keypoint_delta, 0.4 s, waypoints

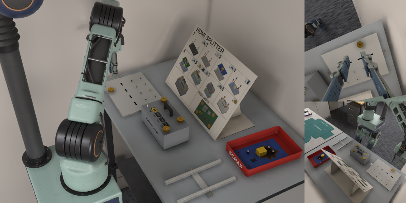R -166 988 1379, 0 100 0, -33 0 95, 34. Base. Camera 1970, 0 64 77, 100 0 0

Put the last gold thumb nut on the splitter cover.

R482563517506500505492499499 B500500500
